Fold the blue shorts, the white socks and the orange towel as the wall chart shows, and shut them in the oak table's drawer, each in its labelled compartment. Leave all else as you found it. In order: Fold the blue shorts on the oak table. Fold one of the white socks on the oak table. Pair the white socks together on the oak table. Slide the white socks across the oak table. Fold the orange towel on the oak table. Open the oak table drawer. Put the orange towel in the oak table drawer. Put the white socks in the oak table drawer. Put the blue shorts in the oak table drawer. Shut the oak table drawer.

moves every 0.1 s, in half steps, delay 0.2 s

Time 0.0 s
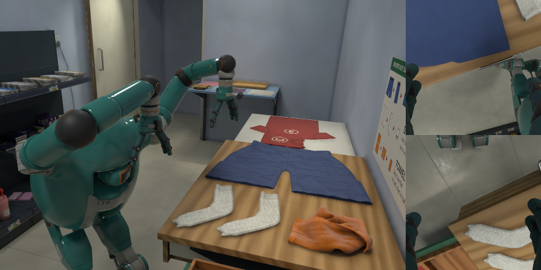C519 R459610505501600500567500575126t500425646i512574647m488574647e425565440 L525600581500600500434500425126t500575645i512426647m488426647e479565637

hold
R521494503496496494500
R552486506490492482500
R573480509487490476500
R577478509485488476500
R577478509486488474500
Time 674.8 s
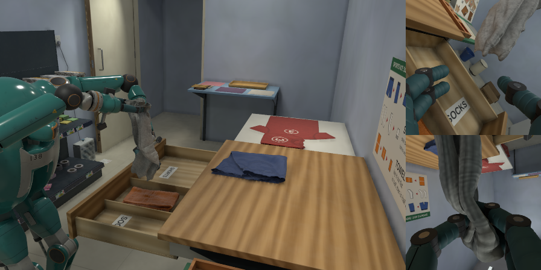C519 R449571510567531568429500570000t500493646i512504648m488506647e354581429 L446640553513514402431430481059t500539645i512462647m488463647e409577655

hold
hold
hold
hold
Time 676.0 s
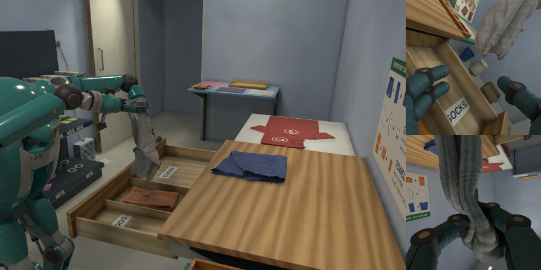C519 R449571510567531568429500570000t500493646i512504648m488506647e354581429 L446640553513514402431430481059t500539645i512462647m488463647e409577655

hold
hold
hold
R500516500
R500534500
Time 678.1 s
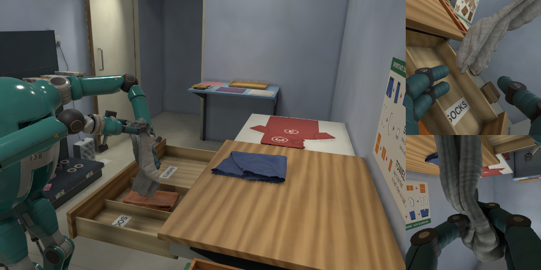C519 R449588510567531568429500570000t500493646i512504648m488506647e351590428 L446640553513514402431430481059t500539645i512462647m488463647e409577655

hold
hold
L502502490502504490500t500503500i500497500m500497500
L503504479502510481500t500512500i500488500m500488500
L504506476502512477500t500512500i500488500m500488500
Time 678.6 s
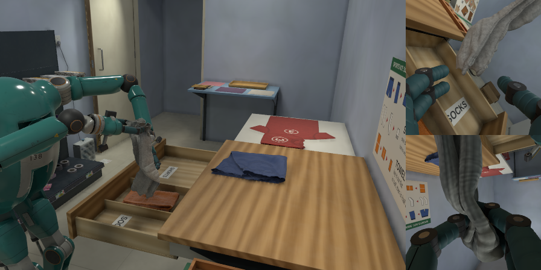C519 R449588510567531568429500570000t500493646i512504648m488506647e351590428 L446640553513514402431430481059t500539645i512462647m488463647e409577655

L504506476504512477500
L503506475504512477500
L504504476504512476500
L504506476504512476500
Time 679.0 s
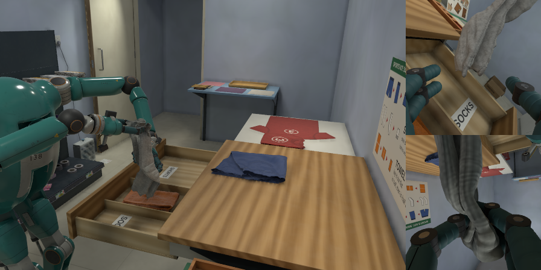C519 R449588510567531568429500570000t500493646i512504648m488506647e351590428 L446641549507514401420442486081t500550645i512451647m488451647e412579651

L504506476504512477500
L502506477502512477500
L504504477502512477500
L504504476504512477500
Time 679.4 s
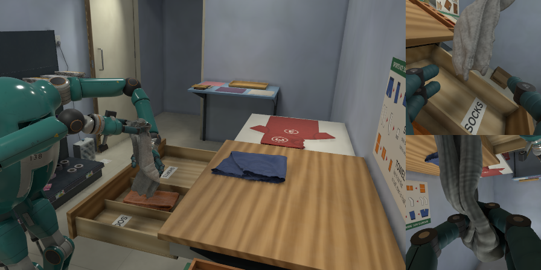C519 R449588510567531568429500570000t500493646i512504648m488506647e351590428 L447642544501516401411455491083t500551645i512450647m488450647e415580646

L503504475504512477500
L504506476504510477500
L504506477503510479500
L502502486501506487500
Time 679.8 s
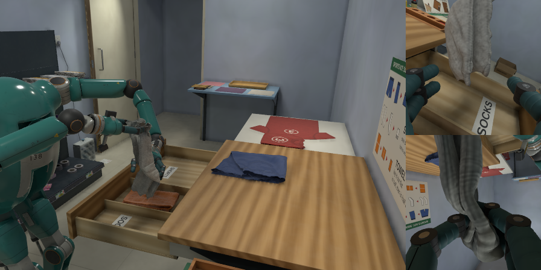C519 R449588510567531568429500570000t500493646i512504648m488506647e351590428 L447643538495519402404473500083t500551645i512450647m488450647e417581641

L500500496500502496500
hold
hold
hold
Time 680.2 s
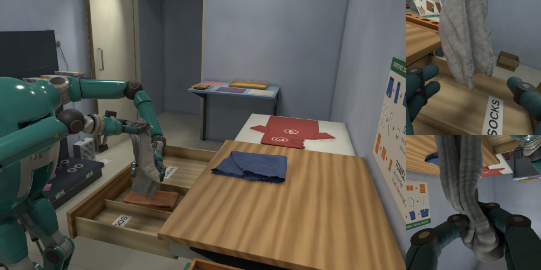C519 R449588510567531568429500570000t500493646i512504648m488506647e351590428 L448644535492521402402483504083t500551645i512450647m488450647e418582637

hold
L495500498500490500500
L486500496500480500500
L482500496500476500500
L483500494500476500500
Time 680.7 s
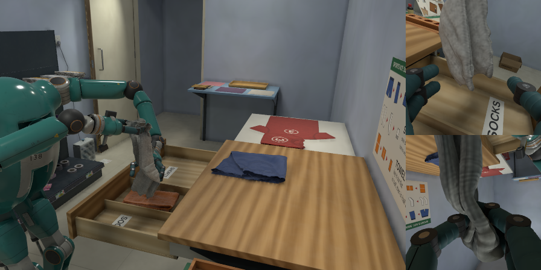C519 R449588510567531568429500570000t500493646i512504648m488506647e351590428 L447644535497520402401483500084t500551645i512450647m488450647e418582639

L483500494500476500500
L483500494500476500500
L485500495500482500500
L488500497501486498500e473552525
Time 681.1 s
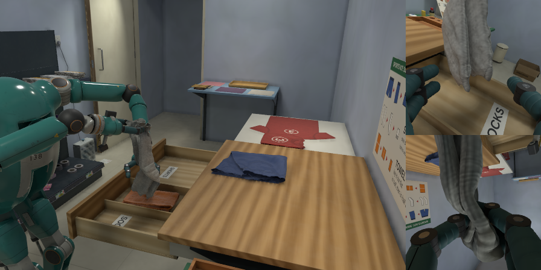C519 R449588510567531568429500570000t500493646i512504648m488506647e351590428 L444644533515520403403483482084t500551645i512450647m488450647e413588648

L494500495501488498500e474552519
L489500495500490500500e476550515
R500500500 L485496495497488501500
L485496495498482499500
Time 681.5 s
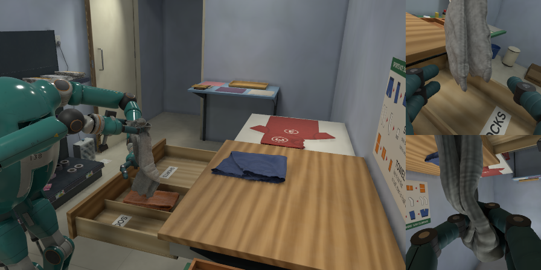C519 R449588510567531568429500570000t500493646i512504648m488506647e351590428 L442644533525521406406483471084t500551645i512450647m488450647e407600654

L491498496501478498500
L488504497502476501500
L493506490502480501500
L505506480
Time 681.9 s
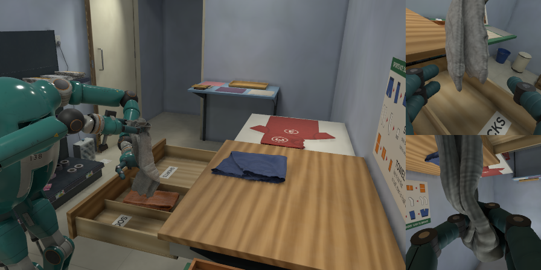C519 R449588510567531568429500570000t500493646i512504648m488506647e351590428 L439643532537520409410483459084t500551645i512450647m488450647e409597652

L512506473
L515508472
L516506470
L516506470
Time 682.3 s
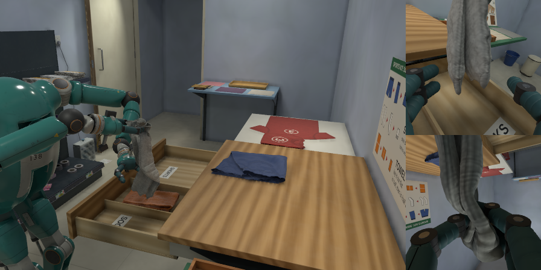C519 R449588510567531568429500570000t500493646i512504648m488506647e351590428 L440644527543521412413483453084t500551645i512450647m488450647e413597646

L515506472
L513508471
L511506476
hold
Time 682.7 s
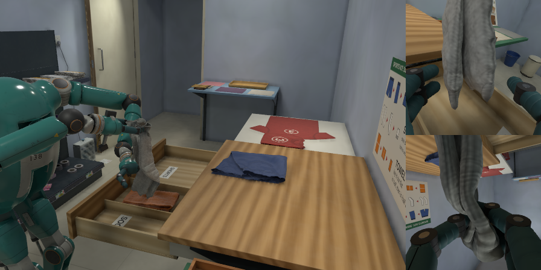C519 R449588510567531568429500570000t500493646i512504648m488506647e351590428 L443646522543521412413483453084t500551645i512450647m488450647e415599640

hold
hold
hold
L502500501t500494500i500504500m500503500
L504500502t500493500i500505500m500504500
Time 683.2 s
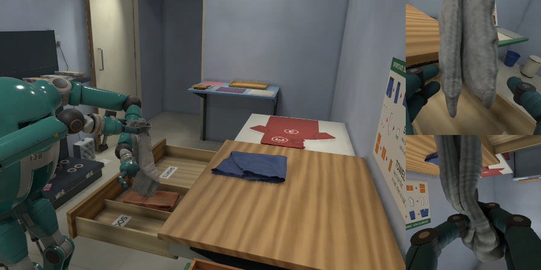C519 R449588510567531568429500570000t500493646i512504648m488506647e351590428 L445646519543521412413483453084t500551645i512450647m488450647e416600638

Li500505500
Lt500498500i500505500m500504500
Li500505500m500504500
Lt500499500i500505500m500504500
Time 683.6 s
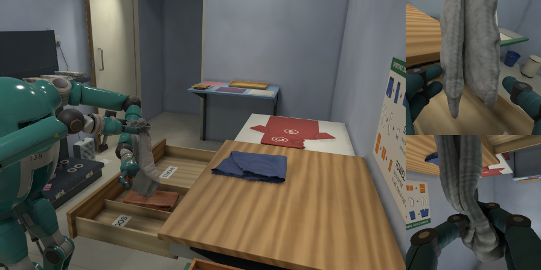C519 R449588510567531568429500570000t500493646i512504648m488506647e351590428 L445646519543521412413483453073t500545645i512455647m488454647e416600638

Lt500496500i500505500m500504500
Lt500495500i500505500m500505500
Lt500495500i500505500m500505500
Lt500495500i500505500m500505500
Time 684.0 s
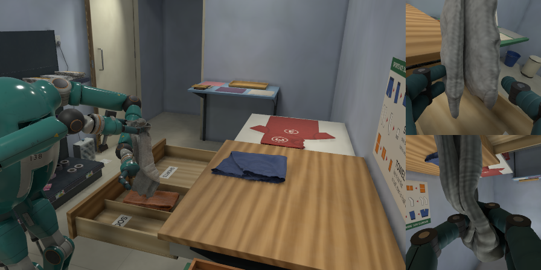C519 R449588510567531568429500570000t500493646i512504648m488506647e351590428 L445646519543521412413483453066t500542645i512461647m488458647e416600638

Lt500495500i500505500m500505500
Lt500495500i500505500m500505500
Lt500495500i500505500m500505500
Lt500495500i500505500m500506500
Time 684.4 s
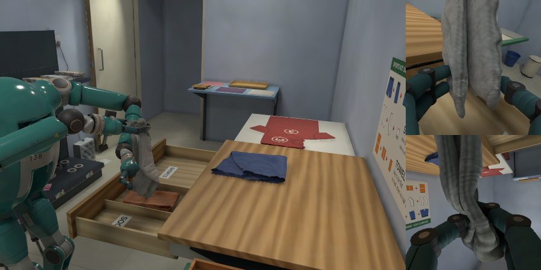C519 R449588510567531568429500570000t500493646i512504648m488506647e351590428 L445646519543521412413483453054t500536645i512466647m488464647e416600638

Lt500495500i500505500m500506500
Lt500495500i500505500m500506500
Lt500495500i500505500m500506500
Lt500495500i500505500m500506500
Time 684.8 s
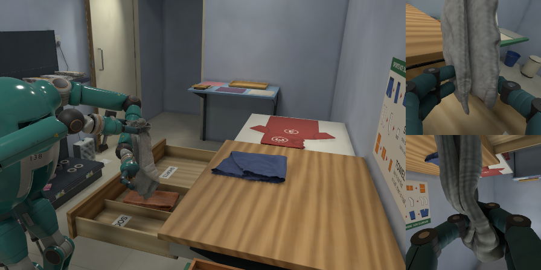C519 R449588510567531568429500570000t500493646i512504648m488506647e351590428 L445646519543521412413483453042t500530645i512472647m488471647e416600638

Lt500495500i500505500m500506500
Lt500495500i500505500m500506500
Lt500495500i500505500m500506500
Lt500495500i500505500m500506500
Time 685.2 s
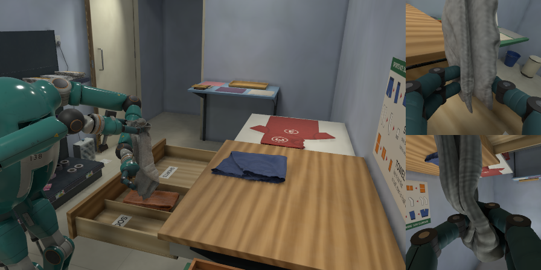C519 R449588510567531568429500570000t500493646i512504648m488506647e351590428 L445646519543521412413483453031t500525645i512477647m488477647e416600638

Lt500495500i500505500m500506500
Lt500495500i500505500m500506499
Lt500495500i500505500m500506499
Lt500495500i500505500m500506500
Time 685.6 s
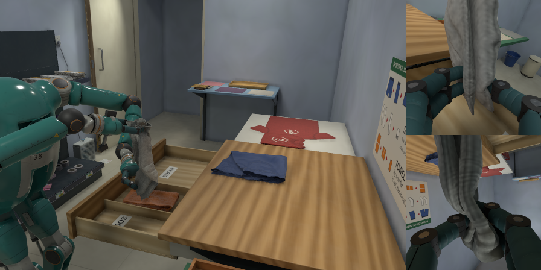C519 R449588510567531568429500570000t500493646i512504648m488506647e351590428 L445646519543521412413483453018t500519645i512483647m488484647e416600638

Lt500495500i500506500m500505500
Lt500495500i500506500m500505500
Lt500495500i500506500m500506500
Lt500495500i500506500m500505500
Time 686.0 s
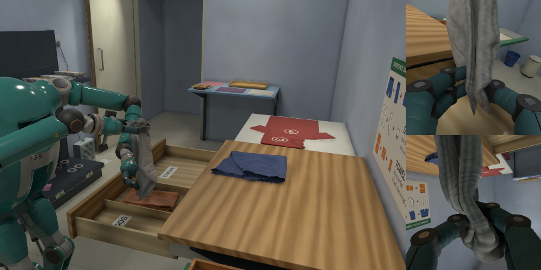C519 R449588510567531568429500570000t500493646i512504648m488506647e351590428 L445646519543521412413483453004t500512645i512490647m488491647e416600638

Lt500495500i500506500m500506500
Lt500494499i500507499m500506499
Lt500494497i500506497m500506497
Lt500485493i500513494m500513494
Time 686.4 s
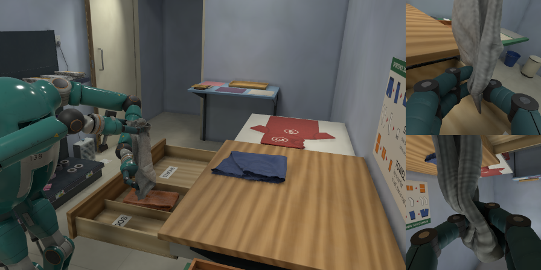C519 R449588510567531568429500570000t500493646i512504648m488506647e351590428 L445646519543521412413483453000t500510647i512494648m488494648e416600638

Lt500476487i500519490m500519490
Lt500471483i500523487m500523487
hold
Lt500473484i500522488m500522488
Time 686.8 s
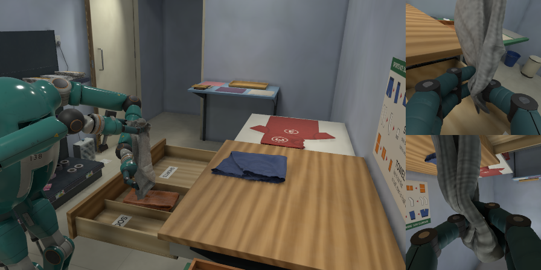C519 R449588510567531568429500570000t500493646i512504648m488506647e351590428 L445646519543521412413483453000t500509646i512495648m488495648e416600638

hold
hold
R503506499499500502500 L493498501496500514500
R504512500501498503500 L487494505493498525500
R504516500500498504500 L482494505490498531500
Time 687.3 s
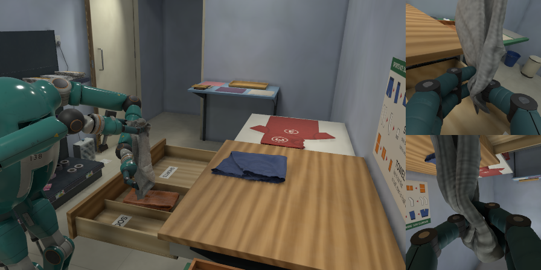C519 R449588510567531568429500570000t500493646i512504648m488506647e351590428 L445646519543521412413483453000t500508646i512496647m488495647e416600638

R504516500 L482494505490500531500
R504514500500498504500 L484494506490500531500
R506514501500498504500 L482494505490500531500
R506514501500498504500e504498502 L480494504490500531500
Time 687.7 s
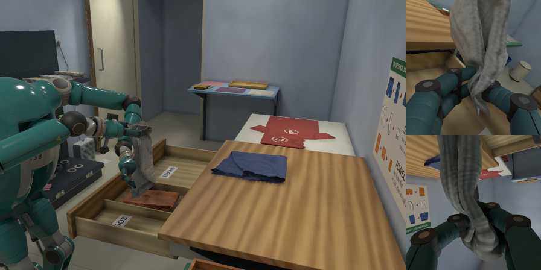C519 R450591510565532569428498569000t500493646i512504648m488506647e352591429 L442645520539524411419463454000t500508646i512496647m488496647e415599640

R504516500500498504500e504498502 L484492506490498531500
R505514498500500504500e503504503 L484494506490498531500
R504516500500500504500e505508504 L482496505490500531500
R504514500 L482494505490500531500
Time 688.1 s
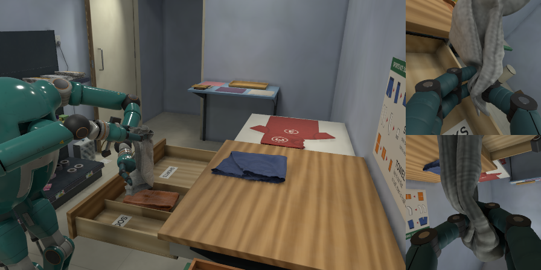C519 R451594510563534570427495568000t500493646i512504648m488506647e353592429 L438644521534526410431442457000t500508646i512496647m488496647e413599644

R506516501500498504500 L482496505490500531500
R507512499500498504500 L482492505490500531500
R506514501500498504500 L484496506490498531500
R504518500498498504500 L485496504492496532500
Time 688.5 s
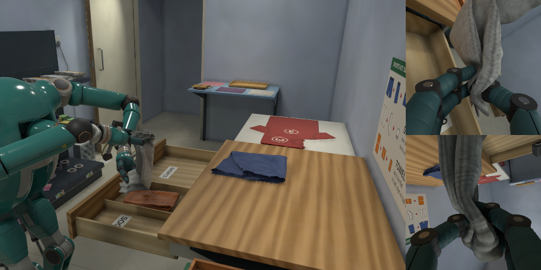C519 R452598510562536570427493568000t500493646i512504648m488506647e354593430 L434643522529526408446425462000t500508646i512496647m488496647e411601647

R503520499498498504500 L488498503494494532500
R503522499498500504500 L488498501496494533500
R504522500500500504500 L490500502496494533500
R504522500500498504500 L489500504496494533500
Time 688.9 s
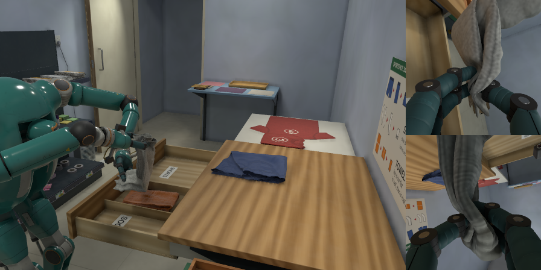C519 R453601510560538571426491567000t500493646i512504647m488506647e355595431 L431642523525527407467412466000t500508646i512496647m488496647e410602649

R504522500498498504500 L489500504496494533500
R504522500498500504500 L490500502497494531500
R504520502498500505500 L488500501497494531500
R504522502 L488500503498494534500
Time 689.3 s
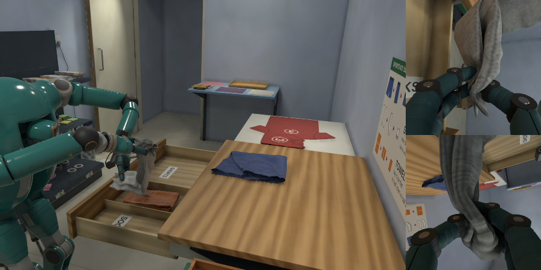C519 R454606510558540571426489566000t500493646i512504647m488506647e356597433 L429642524522530407491406468000t500508646i512496647m488496647e410600650

R504520500498498504500 L489500504498494534500
R504522500500498504500 L490500502496494533500
R504520500500498504500 L490500502496494533500
R504522500498500504500 L489500504496494533500
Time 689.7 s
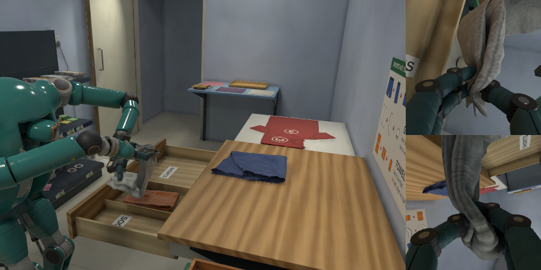C519 R455611510556543571426488566000t500493646i512504647m488506647e357599434 L426642525518533407516406470000t500508646i512496647m488496647e410598650

R504520500498500504500 L489498504496494533500
R502520501498498504500e505500504 L489500504496494533500
R503522499498498504500e505500504 L490500502497494531500
R503526499497498503500 L496506500499492532500
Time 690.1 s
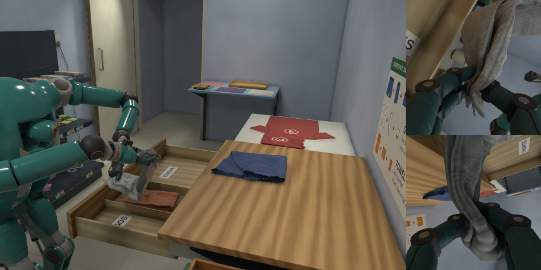C519 R456615510554545571426486566000t500493646i512504647m488506647e358600435 L424642525514534407540412474000t500508646i512496647m488496647e410598651

R502534501495496502500 L501512498500492533500
R502534501493494501500 L503514497503492532500
R500534500493494501500 L505514498503490532500
R500534500493496501500 L504514500503490532500
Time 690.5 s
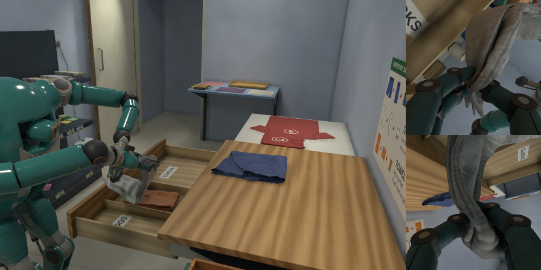C519 R456621510552548571425486564000t500493646i512504647m488506647e359601436 L423643525511535407562424478000t500508646i512496647m488496647e410597651

R501536498493496501500 L504516500503490532500
R500534500493494501500 L504516500503490532500
R500534500493494501500 L505516498503490532500
R502534501491496500500 L505514498501492531500
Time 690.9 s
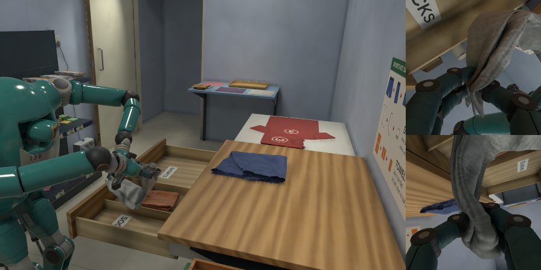C519 R456628510549552570423488563000t500493646i512504647m488506647e360604438 L423646525509539408577439481000t500508646i512496647m488496647e412595648

R500534500491496500500 L505514498501492531500
R500534500493494501500 L504514500502490534500
R500534500493494501500e507504508 L504516500503490532500
R500542500491494500500e507504510 L505522498505492528500
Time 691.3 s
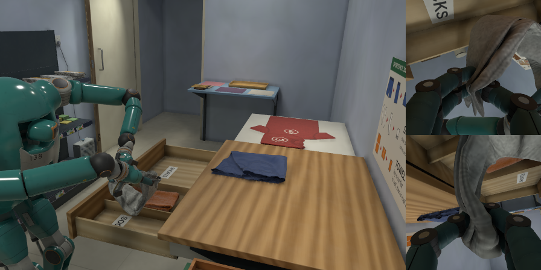C519 R456636510546557569420492560000t500493646i512504647m488506647e361606440 L424650525505542409592462487000t500508646i512496647m488496647e414593646

R499548502489494500500e506510511 L508530497505494522500
R499552502489492500500e507514514 L508530497506494520500
R497556501489492500500 L507534499508494521500
R497552501489492500500 L510530498506492520500
